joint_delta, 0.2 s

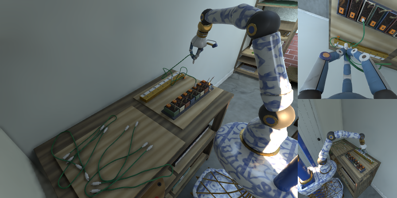R joints 7 24 -23 80 10 63 -106, 565 -222 1099, 23 -11 -97, 26 96 -5, 0, tips 0 -13 148, 7 3 148, -4 1 148. Torso joints 521. Base. Camera 96 661 1537, 55 -55 -63, -72 -69 -3

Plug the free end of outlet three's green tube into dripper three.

R552524483493523526521506t500515492i480490487m519490488 B500500500
